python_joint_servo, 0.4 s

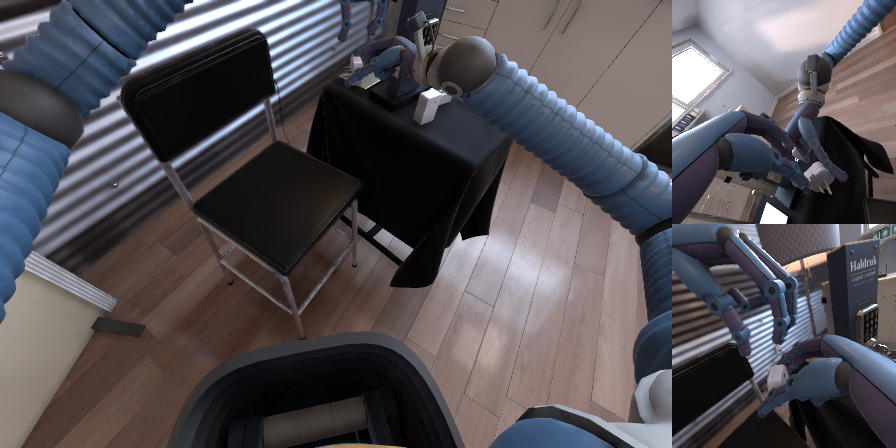R joints 57 57 -40 126 41 -50 104, 734 -177 955, 35 80 -49, 93 -35 10, 49, tips 15 11 145, 24 75 143, 6 75 143, -9 36 58. L joints 93 13 -60 82 106 -75 -32, 741 -176 1035, -4 -21 -98, 17 96 -21, 42, tips 15 -13 144, 24 -70 142, 6 -69 142, -9 -31 71. Torso joints 221. Camera 145 -18 1249, 56 -13 -81, -18 -98 3
right.servo_j([0.996, 0.999, -0.706, 2.198, 0.709, -0.875, 1.810])
right.gripper.move(0.049)
right.move_thumb(0.015, 0.011, 0.145)
right.move_index(0.024, 0.075, 0.143)
right.move_middle(0.006, 0.075, 0.143)
right.move_ring(-0.009, 0.036, 0.058)
left.servo_j([1.625, 0.233, -1.047, 1.437, 1.844, -1.312, -0.563])
left.gripper.move(0.042)
left.move_thumb(0.015, -0.013, 0.144)
left.move_index(0.024, -0.070, 0.142)
left.move_middle(0.006, -0.069, 0.142)
left.move_ring(-0.009, -0.031, 0.071)
torso.move(0.221)

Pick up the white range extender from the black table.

right.servo_j([0.995, 0.998, -0.705, 2.198, 0.706, -0.876, 1.812])
right.gripper.move(0.034)
right.move_thumb(0.015, 0.033, 0.146)
right.move_index(0.022, 0.059, 0.138)
right.move_middle(0.006, 0.059, 0.137)
right.move_ring(-0.009, 0.036, 0.057)
left.servo_j([1.621, 0.231, -1.047, 1.433, 1.847, -1.316, -0.574])
left.move_index(0.024, -0.069, 0.142)
left.move_middle(0.006, -0.070, 0.142)
left.move_ring(-0.009, -0.032, 0.071)
